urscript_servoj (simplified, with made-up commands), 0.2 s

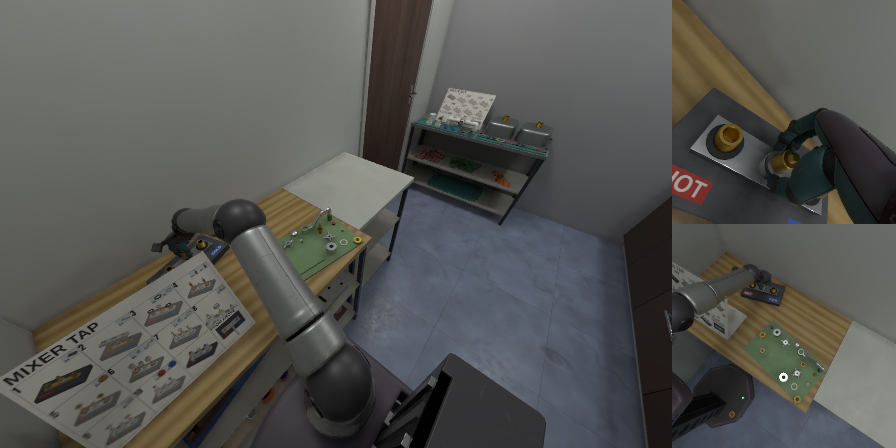R joints 11 65 18 53 -4 27 -20, 797 19 69, 2 1 -100, 96 26 2, 27, tips 15 23 125, 24 65 125, 7 65 125, -10 43 56, -22 42 51. Torso joints 685. Base. Camera -4 90 756, 46 -56 -68, -77 -64 0
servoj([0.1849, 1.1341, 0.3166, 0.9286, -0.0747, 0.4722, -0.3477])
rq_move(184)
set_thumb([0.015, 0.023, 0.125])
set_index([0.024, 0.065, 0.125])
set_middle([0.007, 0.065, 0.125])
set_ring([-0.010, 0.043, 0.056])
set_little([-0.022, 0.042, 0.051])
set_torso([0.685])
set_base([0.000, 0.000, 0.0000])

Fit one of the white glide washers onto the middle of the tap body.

servoj([0.1804, 1.1453, 0.3120, 0.9183, -0.0813, 0.4748, -0.3546])
rq_move(223)
set_thumb([0.016, 0.035, 0.123])
set_index([0.023, 0.060, 0.125])
set_middle([0.006, 0.059, 0.123])
set_base([0.000, 0.000, 0.0001])
